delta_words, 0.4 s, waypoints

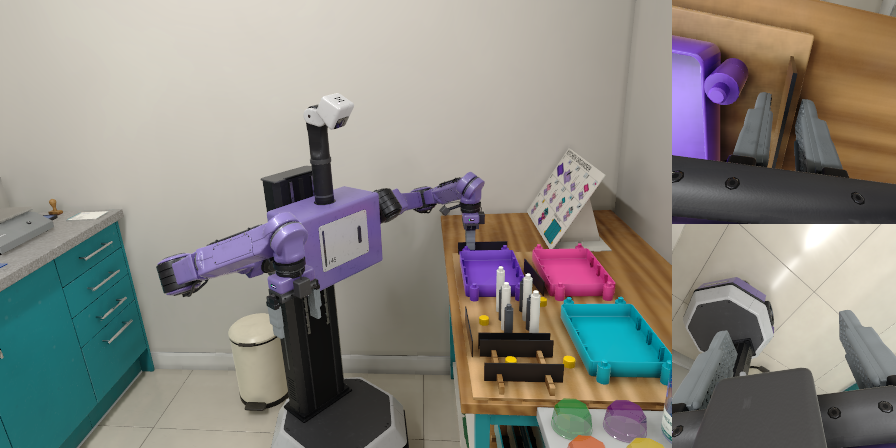R -138 571 984, 0 100 0, -74 0 -67, 94. L 400 684 1601, 0 100 0, 16 0 99, 24. Base. Camera 1550, -3 33 94, 100 9 0

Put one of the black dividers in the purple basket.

R right 0 L down 1 tipaway 0 close 24
